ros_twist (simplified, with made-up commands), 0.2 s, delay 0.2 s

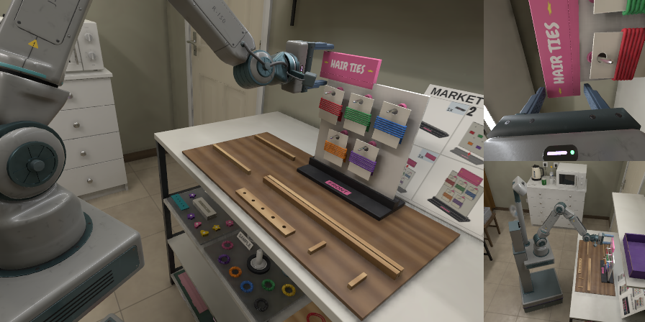R 665 -267 301, 92 -40 0, 0 1 -100, 76. Base. Camera -79 -477 409, 76 45 -47, 53 -85 5

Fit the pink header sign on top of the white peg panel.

twist: {linear: {x: 0.022, y: 0.058, z: 0.009}, angular: {x: 0.00, y: 0.00, z: 0.00}}
gripper: {position: 0.076}
cmd_vel: {linear: {x: 0.000, y: 0.000}, angular: {z: 0.00}}
